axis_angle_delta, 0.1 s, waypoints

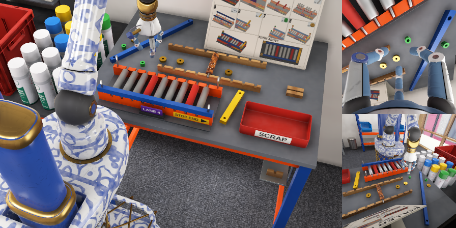R 555 2 97, 2 2 -100, 80 60 3, 55, tips 0 -35 147, 31 18 147, -31 18 147. Base. Camera -529 -518 1077, 61 25 -75, 36 -93 -1

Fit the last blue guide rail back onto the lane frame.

position: 9.9 4.7 -1.5; rotation: -0.05 0.02 1.00 16.5; gripper: 5.6; thumb: 0.0 0.0 0.0; index: 0.1 0.0 0.0; middle: 0.0 0.0 0.0
base: 0.0 0.0 0.0
